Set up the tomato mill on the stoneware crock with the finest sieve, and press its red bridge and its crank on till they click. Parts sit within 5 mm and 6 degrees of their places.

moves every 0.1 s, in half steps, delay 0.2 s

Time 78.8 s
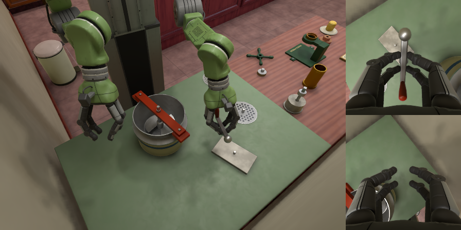C553 R449622328498588452400499502026t518479646i518521646m482521647r482479646e411595418 L531643348516594470402511484008t518513646i518489646m482488646r482512646e510598442

L409432517519494512500
L407432516519496512500
L407432516519496512500
L407436516519494512500
L407442516517494510500e485462460
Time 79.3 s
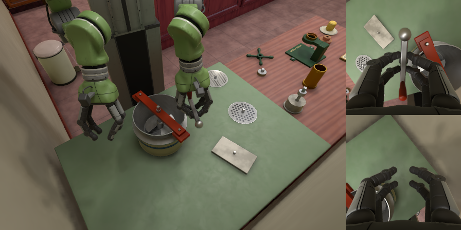C553 R449622328498588452400499502026t518479646i518521646m482521647r482479646e411595418 L507626353508599486402505481008t518513646i518489646m482488646r482512646e509588435

L410460516515496511500
L420480514513496509500
L441502511512498508500
L462516509509498505500
L482520505
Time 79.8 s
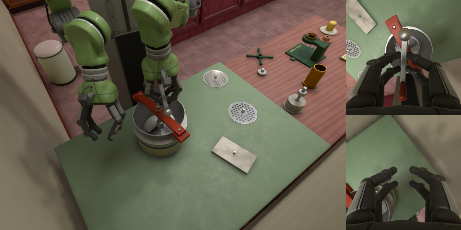C553 R449622328498588452400499502026t518479646i518521646m482521647r482479646e410595418 L486618356501600498403501477008t518513646i518489646m482488646r482512646e505581427

L493516505
hold
hold
L501500501
hold
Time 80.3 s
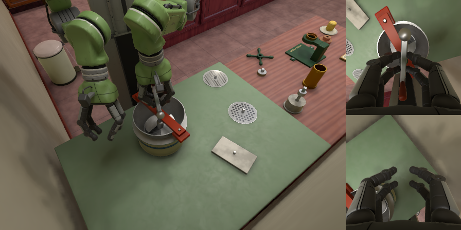C553 R449622328498588452400499502026t518479646i518521646m482521647r482479646e410595418 L484621357500600500403500477008t518513646i518489646m482488646r482512646e505583427

hold
L500500503
L502502504499500501500
L500504506
L500506506
L502508504
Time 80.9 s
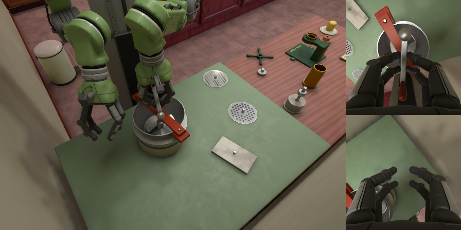C553 R449622328498588452400499502026t518479646i518521646m482521647r482479646e410595418 L484622357499600500403499477008t518513646i518489646m482488646r482512646e505584427

L500512503500500503500
L500512503
L500508503
L501506501
L500504500i500519491m500520491r500479490
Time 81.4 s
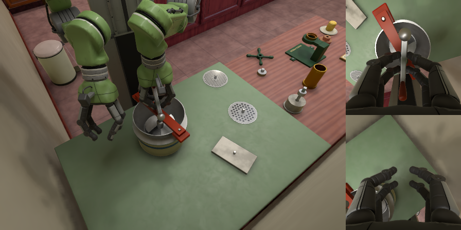C553 R449622328498588452400499502026t518479646i518521646m482521647r482479646e410595418 L484625358498600500403498477008t518513646i518489646m482488646r482512646e505587428

L499502501
hold
hold
hold
L500502503t500477488i500531482m500532482r500467481
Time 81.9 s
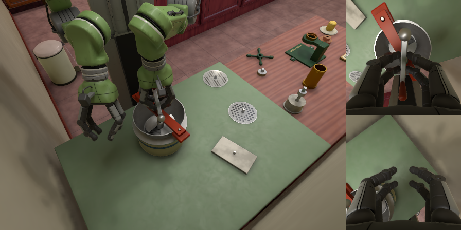C553 R449622328498588452400499502026t518479646i518521646m482521647r482479646e410595418 L484626358498600500403498477008t518513646i518489646m482488646r482512646e505587428

L500508503t500467478i500544466m500545466r500454465e500500503
L500516503t500466477i500545464m500546464r500453463e499500504
L501520501e500504506
L501522501i500546464m500547464e502508504
L500528503
L502532504501500499500
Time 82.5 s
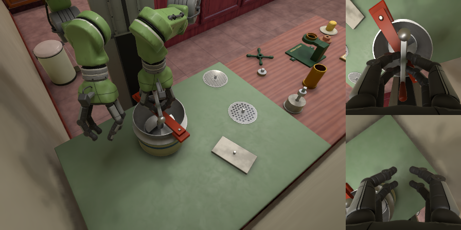C553 R449622328498588452400499502026t518479646i518521646m482521647r482479646e410594418 L484628357498600500403498477007t518511645i518489645m482488645r482511646e506587429

L503532503
hold
L503526503
L503518503
L503508503
L501500501
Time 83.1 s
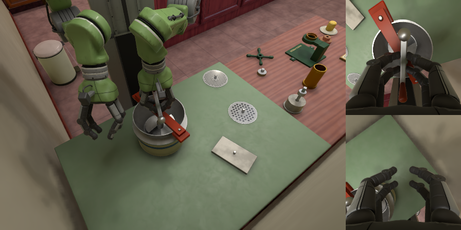C553 R449622329498587452400499502026t518479646i518521646m482521647r482479646e410595418 L484629358498600499403498477007t518511645i518489645m482488645r482511645e506588429

L500494503
L500492503
L500490503m500547463
hold
hold
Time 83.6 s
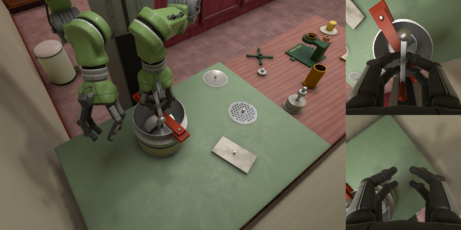C553 R449622328498588452400499502026t518479646i518521646m482521647r482479646e411595418 L484628358498600500403498477007t518511645i518489645m482488645r482511645e505586429

hold
hold
L501500501
L501502501
L500504503
L500504503t500475485i500537476m500538475r500463475
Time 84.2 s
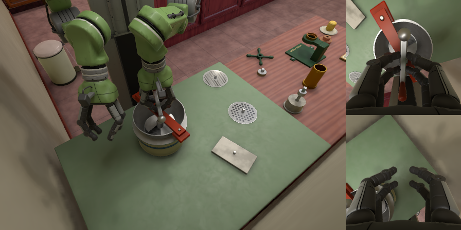C553 R449622328498588452400499502026t518479646i518521646m482521647r482479646e410595418 L484628358498600500403498477007t518511645i518489645m482488645r482511645e506587429

Lt500491496i500514494m500515494r500485494
Lt500501500i500500501m500500501r500500501
Lt500501500i500499500m500499500r500501500
Lt500501499i500499499m500499499r500501499
Lt500501499i500498499m500498499r500501499
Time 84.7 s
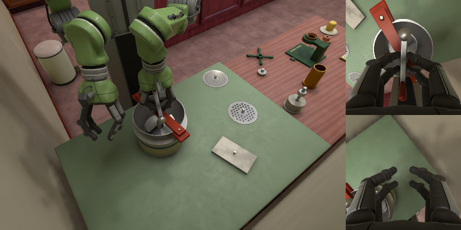C553 R449622328498588452400499502026t518479646i518521646m482521647r482479646e410595418 L484628358498600500403498477011t518514646i518487646m482486647r482514647e506587429

Lt500505500i500494500m500494500r500506500
Lt500508501i500491500m500491500r500508500
Lt500506502i500494501m500494501
hold
L499498501i500499501
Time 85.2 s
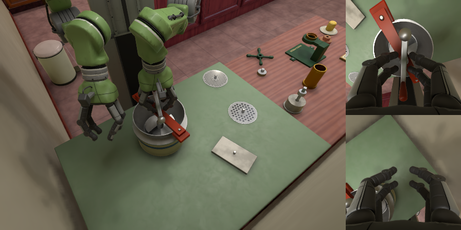C553 R449622328498588452400499502026t518479646i518521646m482521647r482479646e410595418 L484628358498600500403498477024t518520646i518480646m482480646r482520646e506587429

L499490501
L500480500r500500501
L501462501
L503444503
L513434509496500502500e503474506
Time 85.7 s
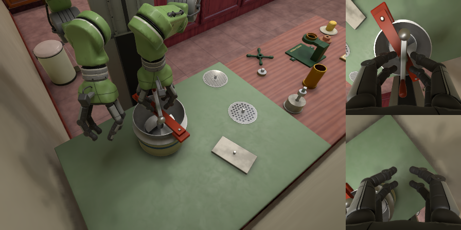C553 R449622328498588452400499502026t518479646i518521646m482521647r482479646e410595418 L484625358498600500403498477028t518522647i518478647m482478647r482522646e505586429

L529436516490500502500e509486519
L551448524483500504500e521502546
L570460533478500507500
L578468539476500508500
L577470537475500507500
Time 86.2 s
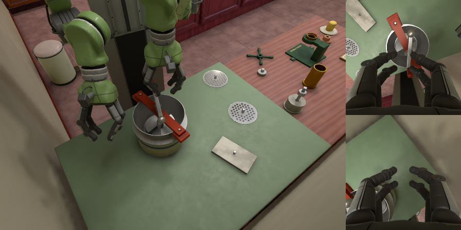C553 R449622328499588452400499502026t518479646i518521646m482521647r482479646e411595418 L491611361496599491403494477028t518522647i518478647m482478647r482522647e507581433

L561478531480500504500
L541486521487500502500
L520494510
hold
hold
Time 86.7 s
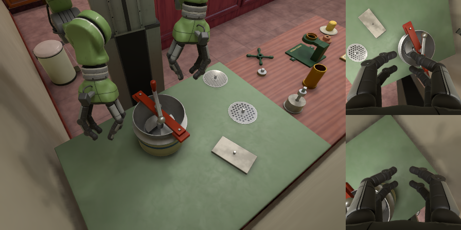C553 R449621328498588452400499502026t518479646i518521646m482521647r482479646e411595418 L507604368490596473403484479028t518522647i518478647m482478647r482522647e510586448

L500502500500500500500
L499500501
hold
hold
hold
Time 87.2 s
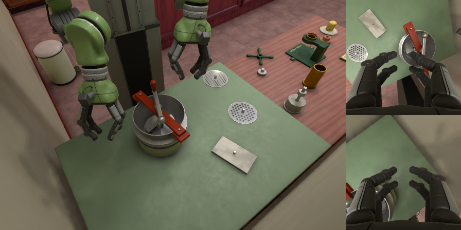C553 R449622328498588452400499502026t518479646i518521646m482521647r482479646e411595418 L507604368490596473403485479028t518522647i518478647m482478647r482522647e510586449

hold
hold
hold
hold
hold
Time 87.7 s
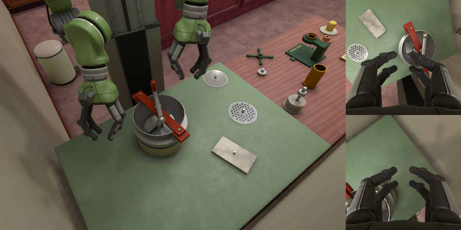C553 R449622328498588452400499502026t518479646i518521646m482521647r482479646e411595418 L507604368490596473403485479028t518522647i518478647m482478647r482522647e510586449

hold
hold
hold
hold
hold
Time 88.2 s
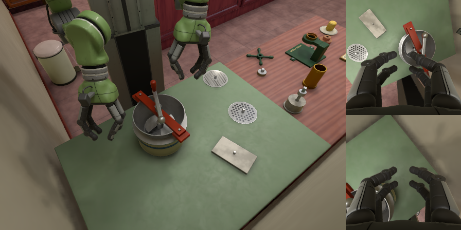C553 R449622328498588452400499502026t518479646i518521646m482521647r482479646e411595418 L507604368490596473403485479028t518522647i518478647m482478647r482522647e510586449

done
